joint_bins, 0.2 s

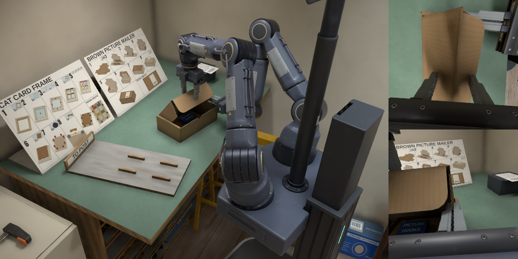R joints -9 49 -3 138 9 -90 -16, 498 -154 987, 99 -1 -12, -1 -100 -1, 2. L joints -56 59 -48 65 22 77 -74, 518 -47 1045, 0 0 -100, -100 -1 0, 58. Torso joints 539. Base. Camera -393 897 1803, 56 -59 -58, -73 -68 0

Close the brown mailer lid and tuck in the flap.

128 128 128 128 128 128 128 1 129 130 128 128 130 126 127 133 128 128 128 128
